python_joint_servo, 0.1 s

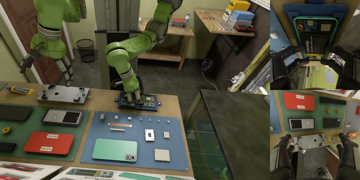R joints -1 -63 96 84 101 145 -145, 355 -276 202, 6 -33 -94, -19 -93 31, 126, tips 18 -74 147, 18 74 147, -18 74 147, -18 -74 147. L joints -43 -28 51 75 31 -140 80, 346 76 26, 11 41 -91, -98 21 -2, 50, tips 18 33 131, 18 -33 132, -18 -23 128, -18 22 128. Torso joints 772. Base. Camera 797 -47 550, -69 15 -71, 14 99 7
right.servo_j([-0.018, -1.107, 1.672, 1.460, 1.763, 2.539, -2.538])
right.gripper.move(0.126)
right.move_thumb(0.018, -0.074, 0.147)
right.move_index(0.018, 0.074, 0.147)
right.move_middle(-0.018, 0.074, 0.147)
right.move_ring(-0.018, -0.074, 0.147)
left.servo_j([-0.754, -0.492, 0.893, 1.311, 0.541, -2.446, 1.395])
left.gripper.move(0.050)
left.move_thumb(0.018, 0.033, 0.131)
left.move_index(0.018, -0.033, 0.132)
left.move_middle(-0.018, -0.023, 0.128)
left.move_ring(-0.018, 0.022, 0.128)
torso.move(0.772)
base.move(0.000, 0.000, 0.000)

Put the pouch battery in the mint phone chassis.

left.servo_j([-0.757, -0.492, 0.890, 1.312, 0.536, -2.440, 1.397])
left.gripper.move(0.053)
left.move_thumb(0.018, 0.034, 0.132)
left.move_index(0.018, -0.035, 0.135)
left.move_middle(-0.018, -0.025, 0.128)
left.move_ring(-0.018, 0.024, 0.128)
